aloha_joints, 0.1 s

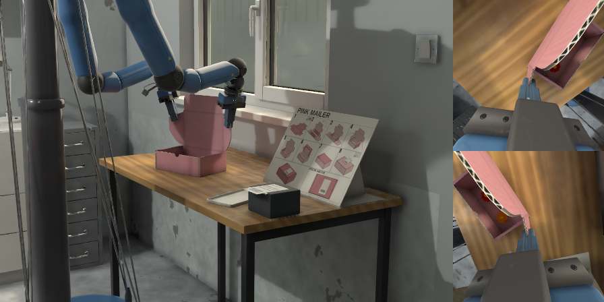R joints -11 23 76 16 -93 -69, 576 -57 949, 5 29 -95, 99 -14 1, 2. L joints 8 5 101 15 -96 -58, 503 217 947, 19 -23 -95, -79 -61 -1, 2. Torso joints 803. Base. Camera -854 -2113 1312, 56 81 -18, 82 -57 0
[0.138, 0.091, 1.756, 0.259, -1.684, -1.004, 0.02, -0.190, 0.399, 1.335, 0.283, -1.624, -1.209, 0.02, 0.803, 0.000, 0.000, 0.000]

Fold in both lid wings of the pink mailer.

[0.109, 0.043, 1.812, 0.222, -1.636, -0.831, 0.00, -0.207, 0.342, 1.419, 0.263, -1.595, -1.030, 0.00, 0.803, 0.000, 0.000, 0.000]
